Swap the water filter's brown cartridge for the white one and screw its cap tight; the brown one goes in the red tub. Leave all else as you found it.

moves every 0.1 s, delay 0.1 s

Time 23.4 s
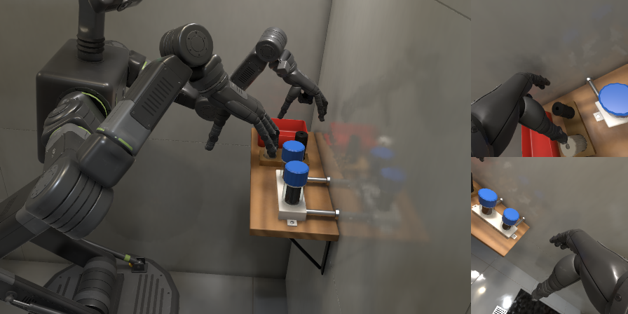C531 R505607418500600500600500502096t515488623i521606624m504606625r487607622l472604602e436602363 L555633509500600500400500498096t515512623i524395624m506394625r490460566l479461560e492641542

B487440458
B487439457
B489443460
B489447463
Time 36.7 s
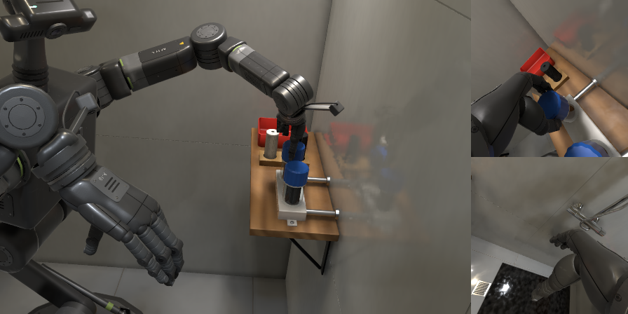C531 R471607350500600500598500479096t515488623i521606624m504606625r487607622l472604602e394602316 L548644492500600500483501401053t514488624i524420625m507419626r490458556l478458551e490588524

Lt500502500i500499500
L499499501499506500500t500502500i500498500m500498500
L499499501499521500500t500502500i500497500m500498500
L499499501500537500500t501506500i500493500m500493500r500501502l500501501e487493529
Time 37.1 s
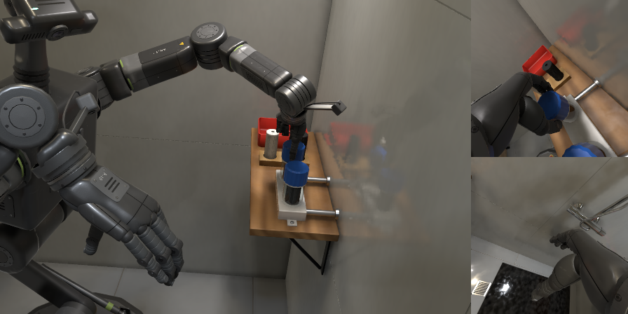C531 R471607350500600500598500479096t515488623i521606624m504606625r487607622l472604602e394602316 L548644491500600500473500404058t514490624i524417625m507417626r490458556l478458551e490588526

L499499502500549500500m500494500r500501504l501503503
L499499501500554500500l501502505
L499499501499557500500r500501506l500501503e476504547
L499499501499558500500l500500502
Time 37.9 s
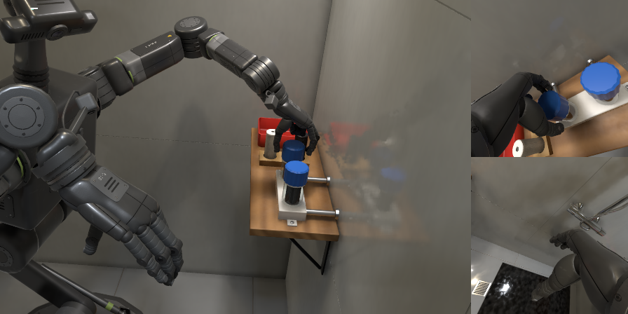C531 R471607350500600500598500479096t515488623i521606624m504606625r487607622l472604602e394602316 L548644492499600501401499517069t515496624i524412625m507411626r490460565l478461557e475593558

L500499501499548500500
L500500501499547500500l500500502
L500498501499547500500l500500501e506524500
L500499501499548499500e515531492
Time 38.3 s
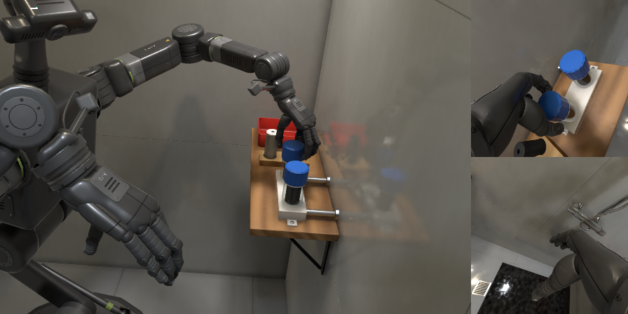C531 R471607350500600500598500479096t515488623i521606624m504606625r487607622l472604602e395602316 L548644492499600500432499573069t515496624i523412625m507411626r490460566l478461559e474600561

L499499501500549500500
L499500500500548500500
L499499499500540499500t500496500i500504500m500504500
L498500500500524499500t500490500i500509500m500509500
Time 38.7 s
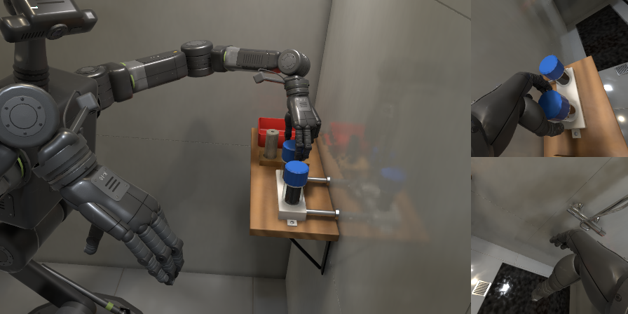C531 R471607350500600500598500479096t515488623i521606624m504606625r487607622l472604602e394602316 L548644492500600500486500599068t515495624i523412625m507412626r490460566l478461559e482608553

Lt500495500i500502500m500502499
Lt499500500i500501500m500501500
L499499500500500500500t500498500i500504500m500504500
L500500500t500496500i500505500m500505500
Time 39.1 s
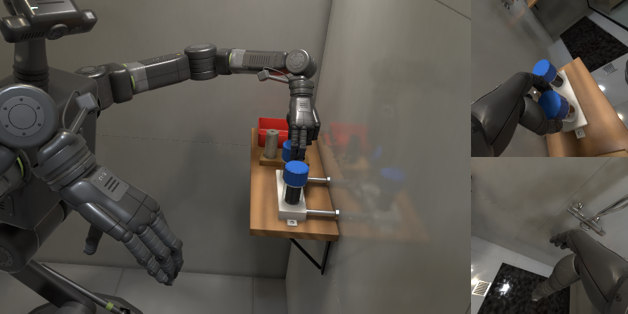C531 R471607350500600500598500479096t515488623i521606624m504606625r487607622l472604602e394602316 L548644492500600500495500600059t515490624i523417625m507416625r490460566l478461559e483608551

Li500505500m500505500
Li500501500m500502500
Lt501484498i500507499m499507498r500500498l501500498
L499499501500495500500t502473495i499513498m499512497r500500497
L499499501500481500500t502470494i499515498m499514497l501500497
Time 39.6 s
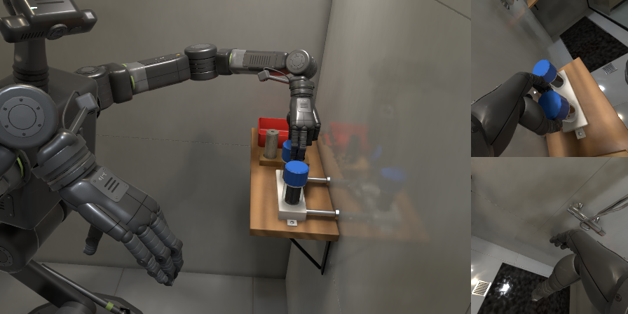C531 R471607350500600500598500479096t515488623i521606624m504606625r487607622l472604602e394602316 L548645492500600500495500600053t515488624i524420625m506420625r490460565l479461558e483608551

L499499501500465500500t502472494m500514497r500500497
L499499501500455500500t502475496i499513499m500512498r500500497l501500497
L499499501500452499500t501480497i499511499m500510498
L499499500500451500500t501484498i499509499m500509498r500500497l500499498
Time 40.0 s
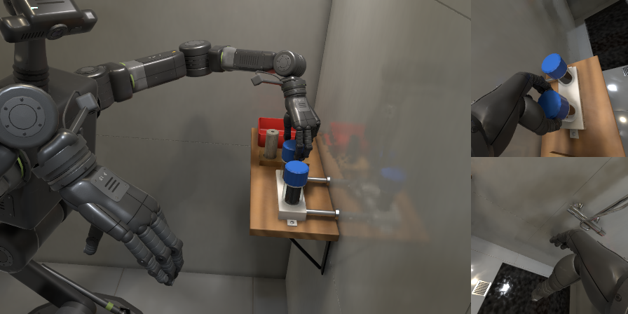C531 R471607350500600500598500479096t515488623i521606624m504606625r487607622l472604602e394602316 L548645492500600500450499587051t515487624i524420625m507420625r490460562l479461555e476607560

L499499500500450500500t501487499i499508499m500507499l500500498
L500499500500450500500t502489499i499506499m500506499r500499497l500500498e499484498
L499499501500449500500t502490499l500499498
L499499501500447500500t502489499r500499498
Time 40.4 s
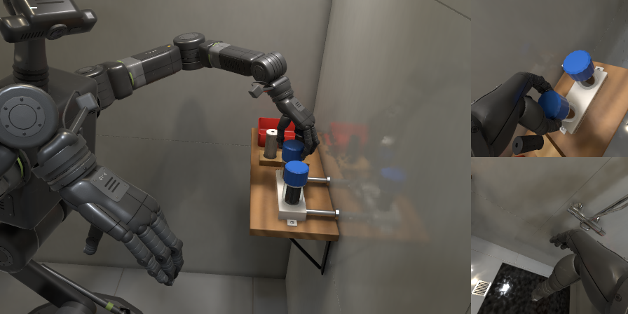C531 R471607350500600500598500479096t515488623i521606624m504606625r487607622l472604602e394602316 L548644492500600501407499538053t514488624i524420625m507420625r490460559l479461553e475601560

L499499500500444500500t502487499i499507500m499507499r500499498
L499499500500443500500t502484498i499509499m499508498l500499499e524487467
L500499500500442500500t502483498r500499499
L500499500500441500500r499498499l500499499e527489454
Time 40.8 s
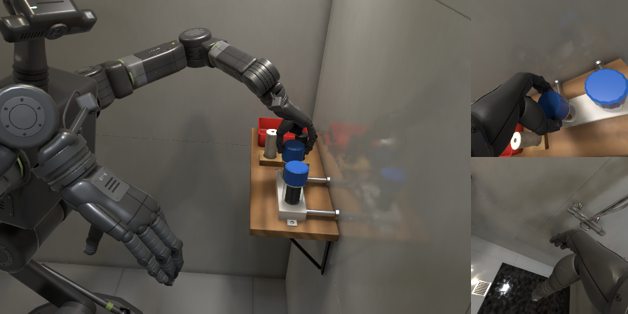C531 R471607350500600500598500479096t515488623i521606624m504606625r487607622l472604602e395602316 L548644492500600500406500466052t515487624i524420625m506420625r490459557l478459551e483597549

L499499500500441500500t502484498e525491452
L499499500500444500500m500507499e520483450
Re500501500 L499499500500449501500e514477450
L499498500500459501500t502490500i499505500m500504500e507476458
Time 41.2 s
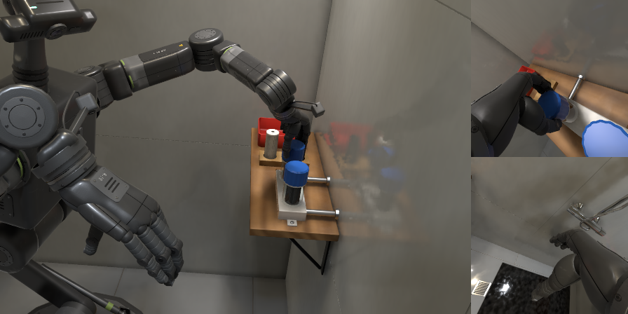C531 R471607350500600500598500479096t515488623i521606624m504606625r487607622l472604602e394602316 L548644492500600500456500410052t514488624i524421625m506420625r490457556l478458551e490591530

L499498500500476500500t500498500i500501500m500501500
L499497501t500501500i500499500m500499500
L499498501t500502500i500499500
L499498501500506500500t501502500i500498500m500498500
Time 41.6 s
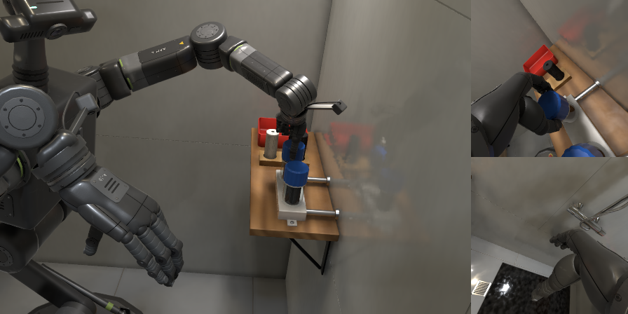C531 R471607350500600500598500479096t515488623i521606624m504606625r487607622l472604602e394602316 L548644492500600500484500401055t514489624i524419625m506419625r490457556l478458551e490588524

L499499500500521500500t501502500i500497500m500498500
L499499501500537500500t501506500i500493500m500493500r500502502l500501502e487493529
L499499501499549501500r500501504l500501503
L499499502499555501500t500504500r501503505l501502506
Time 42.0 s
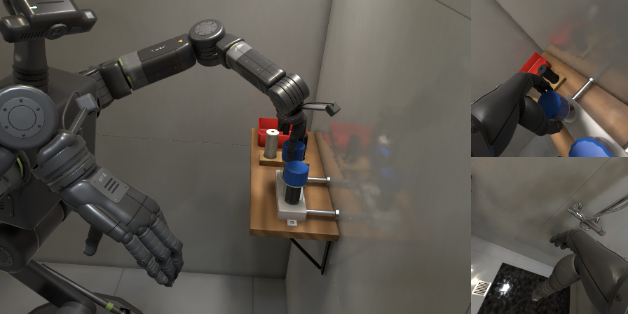C531 R471607350500600500598500479096t515488623i521606624m504606625r487607622l472604602e394602316 L548644492500600500452500412064t515493625i524414625m506414625r490458557l478459552e487586534

L499499501500557500500t500501500r500501506l501501504e476505548
L499499501500558499500r500500504
L499499500499558500500r500499503l500500502
L499500501499557500500r500500502e477517537
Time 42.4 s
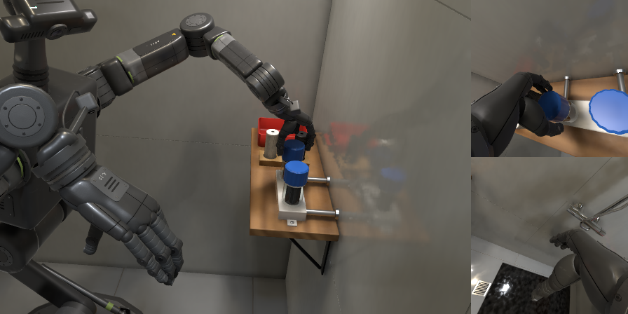C531 R471607350500600500598500479096t515488623i521606624m504606625r487607622l472604602e394602316 L548644491500600500404500470069t515496624i524412625m506412625r490460563l478460556e478590552

L500500502499553500500r500500502l500500502
L500499501499550500500r500500502
L500499501499549500500
L500498501499548500500
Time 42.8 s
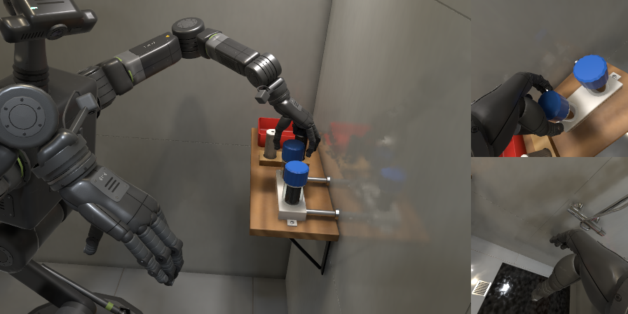C531 R471607350500600500598500479096t515488623i521606624m504606625r487607622l472604602e394602316 L548644492499600500409499540069t515496624i524412625m506412625r490459566l478460558e473596561

L500498501500547499500l501501501e507522499
L500499501500548499500e515531492
L499500500500549500500
L499500501499547500500
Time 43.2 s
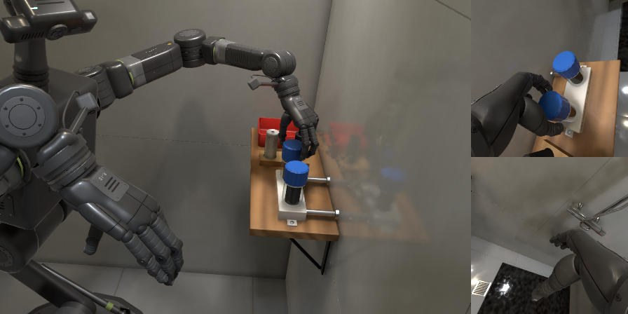C531 R471607350500600500598500479096t515488623i521606624m504606625r487607622l472604602e394602316 L548644492500600500451500587069t515496624i524412625m506412625r490459566l479461559e478606558

L499499500499541500500t500497500i500504500m500504500
L498500500500525500500t500491500i500509500m500505500
Lt500490500i500505500m500505500
Lt500496500i500505500m500505500
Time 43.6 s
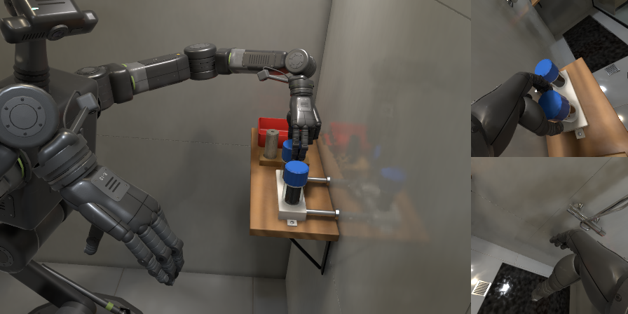C531 R471607350500600500598500479096t515488623i521606624m504606625r487607622l472604602e394602316 L548644492499600500495500600059t515491625i524417625m506415625r490459566l479461560e483608551

Lt500502500i500504500m500505500
Lt501494500m500503500
Lt502481498i499509499m500508498r500500497l500500498
Lt503469494i498514498m500513497
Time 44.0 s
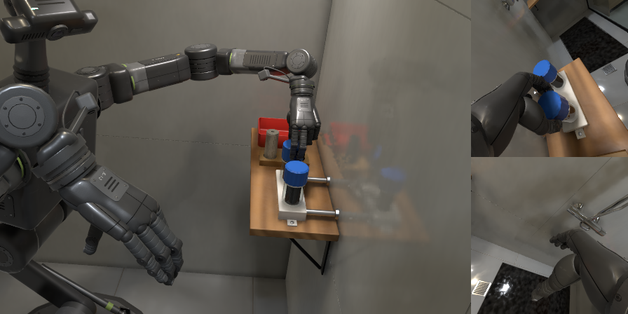C531 R471607350500600500598500479096t515488623i521606624m504606625r487607622l472604602e394602316 L548644492499600500495500600054t515489625i524420626m506419625r490459566l479461559e483608551

L500499501500488499500i498515498r500500497l501500497
L500499501500472499500t502472494i498516498m500514497r500500497l501499497
L499499501500459500500t501476495i499513498m500512497r500500497
L499499501500453500500t500480497i499512499m500510498r500500497l500500498
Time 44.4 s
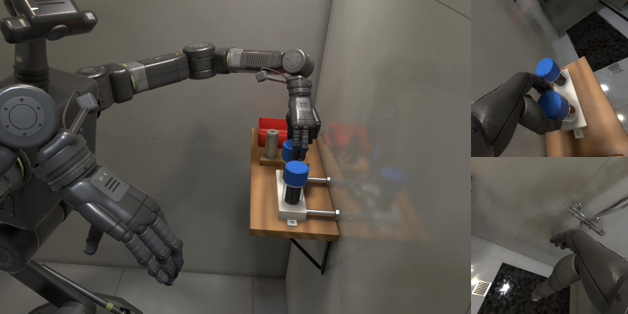C531 R471607350500600500598500479096t515488623i521606624m504606625r487607622l472604602e394602316 L548644492500600500472500596051t515486625i524420625m506420625r490459562l479460556e479608557

L499499500500450500500t500485498i499509499m500508499r500500497l500500498
L499499500500450500500t500488498i499508499m500506499l500500498
L499499501500451500500t500490499i499506499m500505499r500499497l500499498e495484502
L500499501500450500500t501491499m500505499l500499498
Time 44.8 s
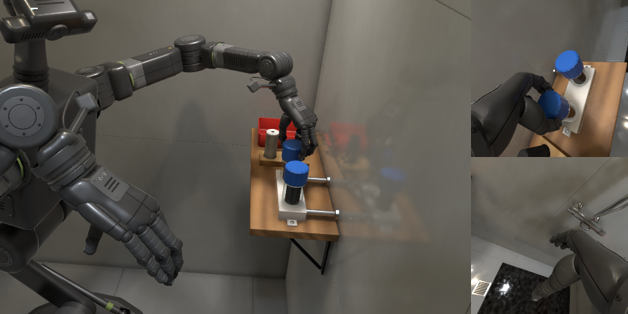C531 R471607350500600500598500479096t515488623i521606624m504606625r487607622l472604602e394602316 L548644492500600500419499559052t514487624i525420625m506420625r490460559l479460553e474604562

L499499501500448500500t502489499i498507499m500506499
L499499501500446500500t502487499i498508500m500507499r499499499l500499499
L499499501500443500500t502485499l500499499e523486469
L500499500500442500500i499509499m500508498
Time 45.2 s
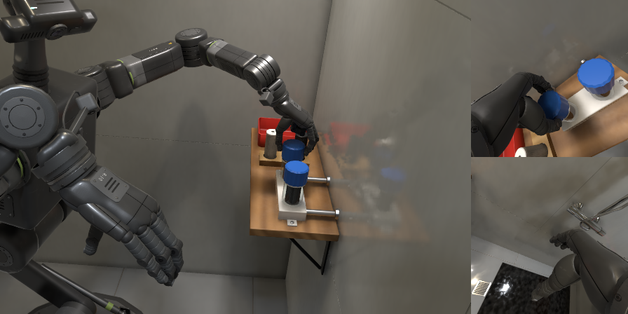C531 R471607350500600500598500479096t515488623i521606624m504606625r487607622l472604602e394602316 L548644492499600500400499493052t515487624i524420625m506420625r490458557l478459551e479598554

L500499500500442500500t501485498m500507499r500499499
L499499501500442500500e526492454
L499499500500442500500i499507499r500499499e522486451
L499499500501446500500e516478451
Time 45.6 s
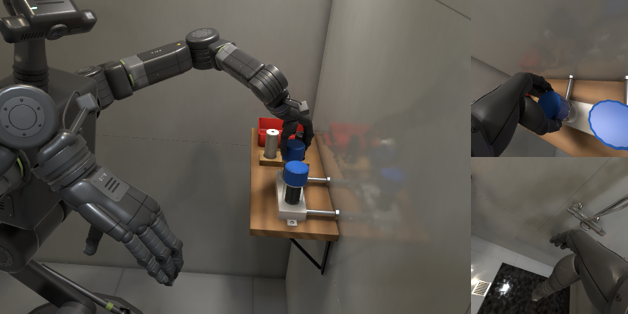C531 R471607350500600500598500479096t515488623i521606624m504606625r487607622l472604602e395602316 L548644492500600499434500425052t514488624i524421625m506420625r490457556l478458551e488594537

Re500500500 L499499500501452500500t502488499i499506500m500505499e510475452
L499498501500468500500t501495500i499503500m500502500e505482467
L499497501t500501500i500501500m500500499
L499498501499497500500t500502500i500499500m500499500
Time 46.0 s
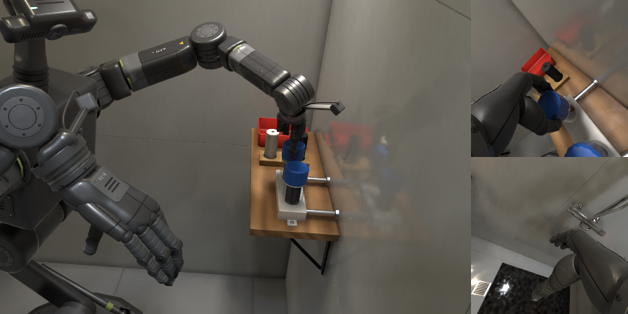C531 R471607350500600500598500479096t515488623i521606624m504606625r487607622l472604602e394602316 L548644492500600500483500401053t514488624i524420626m506419625r490457556l478458551e490587524

L499498501500501500500t500502500i500499500m500499500
L499498501500513500500t501502500i500498500m500498500
L499499500500529500500t501504500i500495500m500496500r500500501
L499499501499544500500t501506500i500493500m500493500r500501502l500501501e485493534
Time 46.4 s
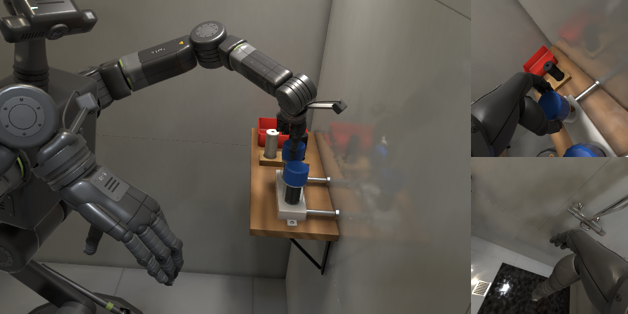C531 R471607350500600500598500479096t515488623i521606624m504606625r487607622l472604602e394602316 L548643492500600500473500404058t514490624i525418626m506417625r490457556l478458551e489587528

L499499502499552500500i499494500r500502506l501502505
L499499502500557500500t500502500m500497500r500501504l500502504
L499499501500558500500l501502504e475509549
L499499501500558500500r500502503l501502503
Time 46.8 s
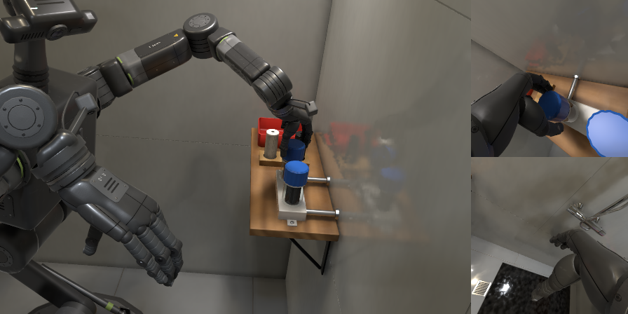C531 R471607350500600500598500479096t515488623i521606624m504606625r487607622l472604602e394602316 L548643492500600500417500444069t515495624i524412626m506411625r490459561l478460555e481587545

L499499501499557500500r500502504l501501503e476516540
L499500501499555500500
L500500501499552500500r500500502
L500499501499550500500l500499501
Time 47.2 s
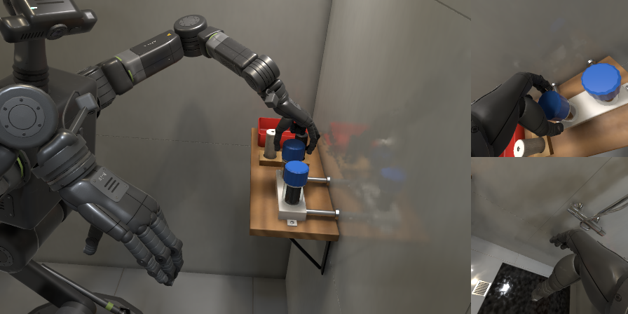C531 R471607350500600500598500479096t515488623i521606624m504606625r487607622l472604602e394602316 L548644492499600501401499517069t514495624i524411626m506411625r490461564l479462558e474594559

L500499501499548500500t501500500r500499501e495514509
L500499501499547500500r500499501l500499501e503518502
L500498500500549500500e511527495
L499499501500551500500e520536487
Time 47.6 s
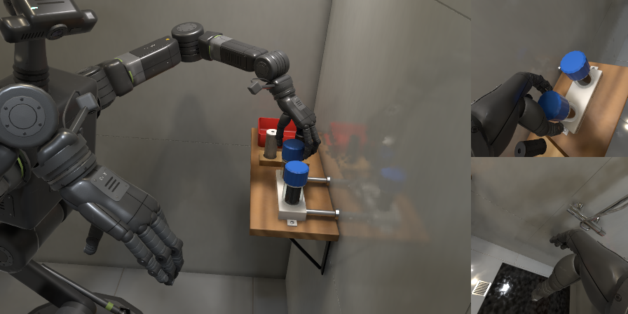C531 R471607350500600500598500479096t515488623i521606624m504606625r487607622l472604602e395603316 L548643492499600500431499573069t515495624i524411626m506411625r490460566l479461559e475602560

L499498501499550499500
L499502501499545500500t500498500i500501500m500502500
L499499499500532499500t500493500i500506500m500507500
Lt500498500i500501500m500503500
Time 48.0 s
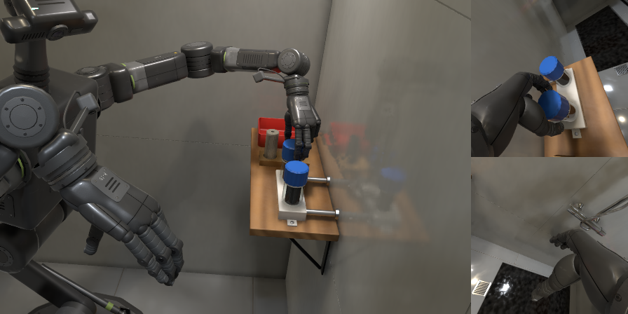C531 R471607350500600500598500479096t515488623i521606624m504606625r487607622l472604602e395602316 L548643492500600500488500599067t515494624i524412626m506412625r490460566l479461559e483609552

Lt500489500i500505500m500505500r500500499l500500499
L499499501500500500500t500497500i500502500m500503500r500500501l501500500
Lt500496500i500504500m500505500r500500501
Lt500503500i500505500m500504500l500500501
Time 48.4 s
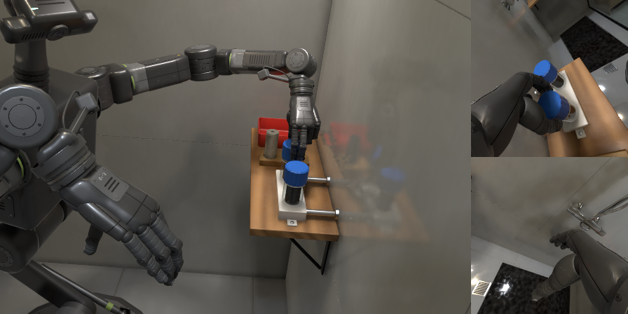C531 R471607350500600500598500479096t515488623i521606624m504606625r487607622l472604602e395602316 L548644492500600500495500600056t515488625i524417626m506418625r490460566l479461559e483609551

Lt500497500i500501500m500502500
L499499501500494500500t500484498i499506499m500506498r500500498l500500498
L499499501500479500500t501471495i499511499m500511497r500500497
L499499501500464500500t502468493i499514498m499514497e481495523
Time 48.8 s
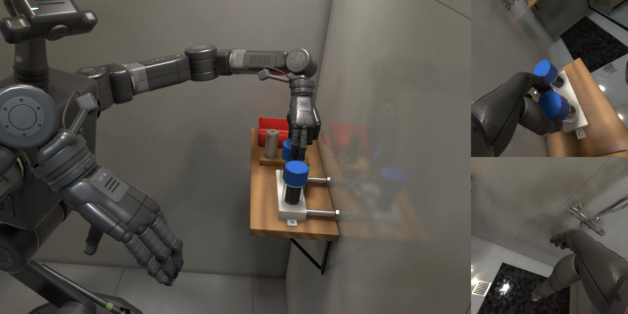C531 R471607350500600500598500479096t515488623i521606624m504606625r487607622l472604602e395602316 L548644492500600500490500599053t515487624i524420625m507419625r490460566l479461559e482609553

L499498501500455500500t502470494i499514498r500500497l501499497
L500498500500451500500t502474495i499513498m499513497r500500497
L500499500500450499500t502478497i499511499m500512498e485486513
L500499500500450499500t502482497i499508499m500510498r500500497l500500498
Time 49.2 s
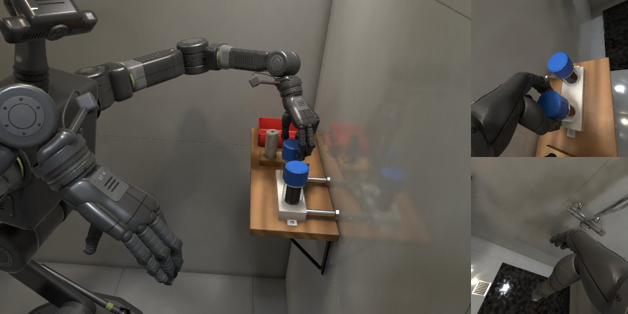C531 R471607350500600500598500479096t515488623i521606624m504606625r487607622l472604602e395602316 L548644492499600501435499576051t515487624i524420625m506420625r490460562l479460555e475605561

L499499500500450500500t501485498i499506500m500508499l500500498
L500499500499449500500t501487499i499505500m500507499r500500497l500500498
L500499500500447500500t501489499m500506499r500499497l500499498
L500499501500445500500l500499498e520484473
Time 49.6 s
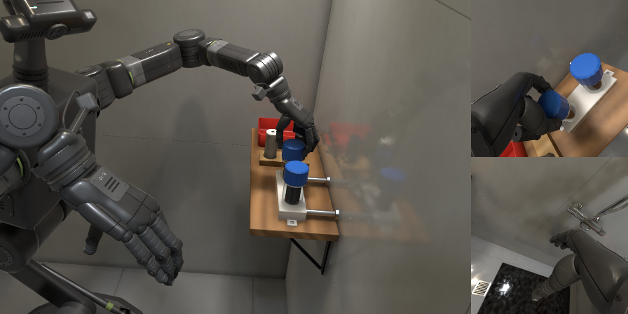C531 R471607350500600500598500479096t515488623i521606624m504606625r487607622l472604602e394602316 L548644492500600500402500519053t515487625i524420626m507420625r490460559l479460553e476600558

L500499501500443500500t502486498
L500499501500441500500t502485498i499506499m499507499r500499499l500499499
L499499501500441500500t502484498e527489454
L499499500500442501500t502483498r499499499
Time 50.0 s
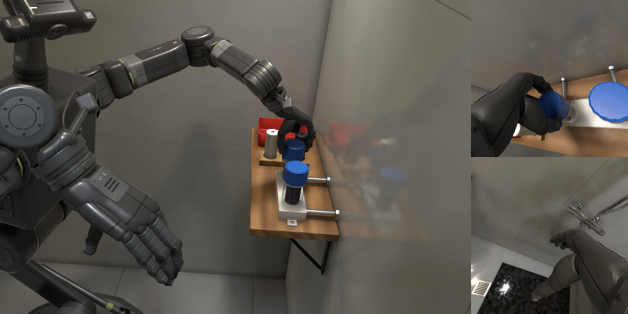C531 R471607350500600500598500479096t515488623i521606624m504606625r487607622l472604602e395602316 L548644492500600499416500446052t515488624i524420625m506420625r490459557l478458551e485595544

L499499500501444501500m500507499r499499499e519482450
Re499499500 L499499501501449501500e513476449
L499498501501461500500t502491499i500504500m500504499e507476458
L499498501500478500500t501499500i500501500m500501500
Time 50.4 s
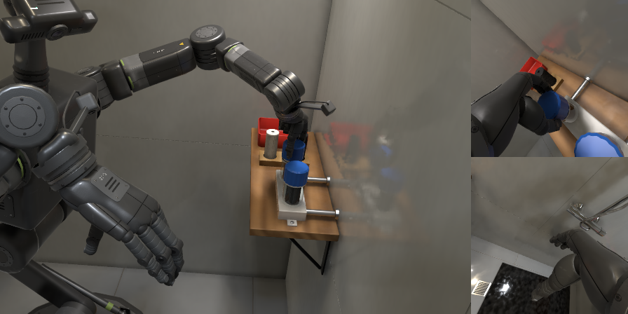C531 R471607350500600500598500479096t515488623i521606624m504606625r487607622l472604602e394602316 L548644492501600500472500404052t514487624i523420625m506420625r490458556l478458551e490588526

L499497501t500501500i500499500m500499500r501501500
Lt500502500i500499500m500499500
L499498501499507501500t501502500i500498500m500498500
L499499501499523501500t501502500i500497500m500497500
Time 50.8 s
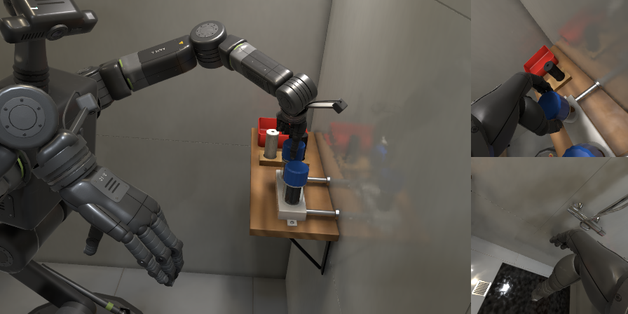C531 R471607350500600500598500479096t515488623i521606624m504606625r487607622l472604602e394602316 L548643492500600500483500401056t514490624i524419625m506418626r491458556l478458551e490587524

L499499501500539500500t500506500i500493500m500493500r499500503l500501501e487492529
L499499501500550500500t500505500m500494500r499501503l501502505
L499499501500555500500r500501507l500501503
L499500501499557500500l500501506e476507549
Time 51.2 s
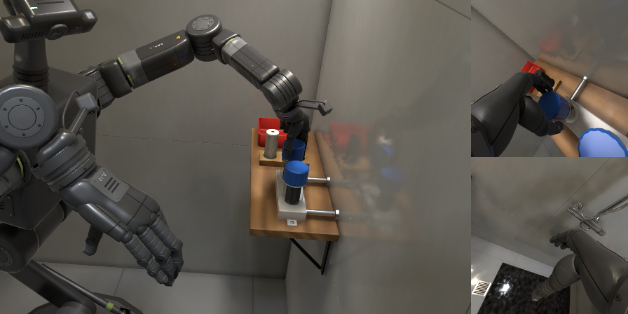C531 R471607350500600500598500479096t515488623i521606624m504606625r487607622l472604602e394602316 L548643492500600500435500424068t515495624i524412625m506412626r490459559l479460554e484585538

L499499501499557500500l500501504
L499499501499557500500r500500502
L499499501500557500500r500500502e477517537
L499499502499554500500l501500501
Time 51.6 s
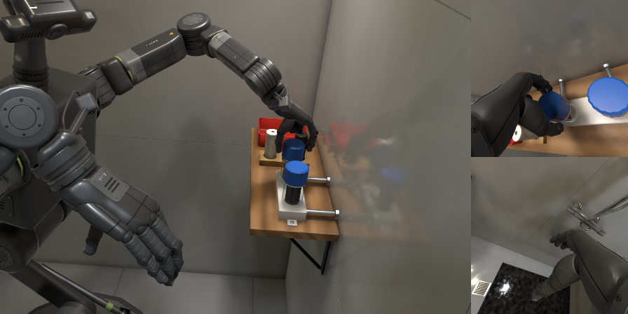C531 R471607350500600500598500479096t515488623i521606624m504606625r487607622l472604602e394602316 L548643491499600500400499491069t515495624i524411625m506411626r490460564l478461558e476591555

L499499501499551500500
L500499501499548500500
L500499501499548499500
L500499501499548500500e507524499
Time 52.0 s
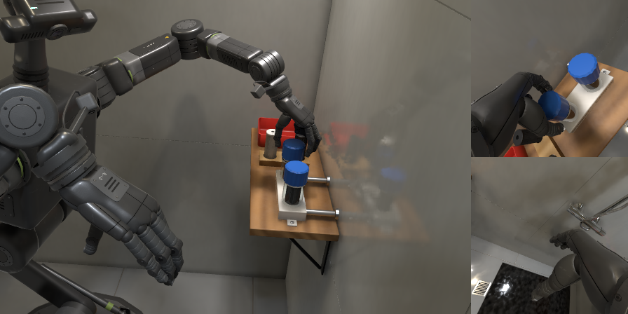C531 R471607350500600500598500479096t515488623i521606624m504606625r487607622l472604602e394602316 L548643492499600501417499555069t515495624i524411625m506411626r491460565l479461559e473598561

L500499501499550500500e517532490
L499500500500551500500
L499501500500548500500
L499498500500539499500t500495500i500505500m500505500
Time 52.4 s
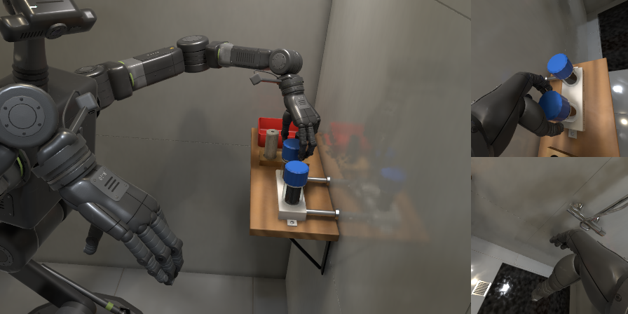C531 R471607350500600500598500479096t515488623i521606624m504606625r487607622l472604602e394602316 L548643492499600500469499595069t515495624i524411625m506411626r491460565l479461559e481607555

L499499500500521499500t500489500i500510500m500511500
Lt500492500i500503500m500503499
L498500501500501500500t500499500i500501500m500501500
Li500501500m500503500
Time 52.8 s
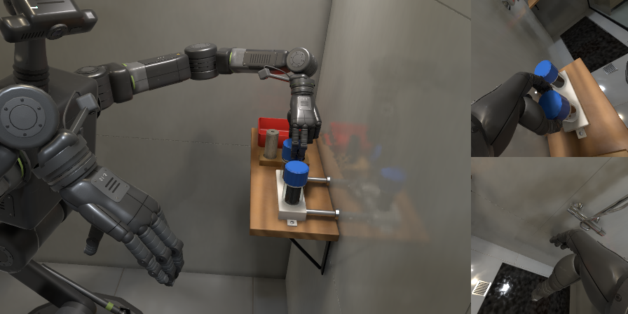C531 R471607350500600500598500479096t515488623i521606624m504606625r487607622l472604602e394602316 L548643492500600500495500600056t515488624i524417626m506418625r491460565l479461559e483608551

Lt501489499i500507499m500508499r500500499l500500499
Lt502476497i499513499m500513498r500500497l500500497
L500499501500498500500t502468493i499516498m500516496
L499499501500485500500t502472494i499514498m500514496r500500497
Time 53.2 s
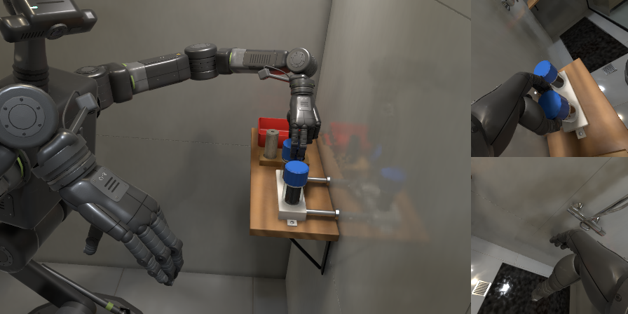C531 R471607350500600500598500479096t515488623i521606624m504606625r487607622l472604602e394602316 L548643492500600500495500600052t515487624i524420625m506420625r491460564l479461557e483608551

L499499501500469500500t502474495m500514497r499500497l501500498
L499499501500457500500t502478496i498512498m499512497l501499498
L499499501500452500500t502482497i499510499m499510498r500500497l500499498
L499499501500450499500t502485498i499508499m500508498r500499497l500500498
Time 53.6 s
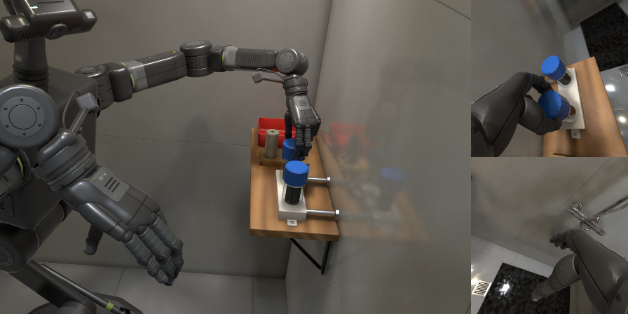C531 R471607350500600500598500479096t515488623i521606624m504606625r487607622l472604602e394602316 L548643492499600500455499589051t515487624i524420625m506420625r490460560l479460555e477607559

L499499500500450499500t501488499i499507500m500507499l500500498e490486508
L499499500500449500500t501490499i499506500m500506499r500499498l500499498
L499499500500448500500r500499498l500499498
L499499500500447500500t501488499m500507499e512485484
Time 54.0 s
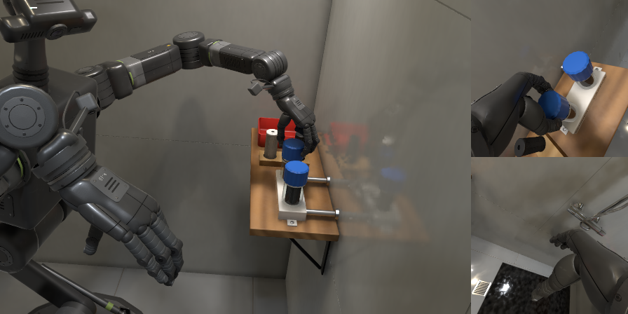C531 R471607350500600500598500479096t515488623i521606624m504606625r487607622l472604602e394602316 L548643492500600500409500541052t515487624i524420626m506420625r490459558l478459552e475602561

L499499501500445500500t502487499i499507499r499499499l500499499
L500499501500443500500t502486498i499508499m500508498r499499499
L500499500500442500500r500498499e526487461
L500499500500442500500
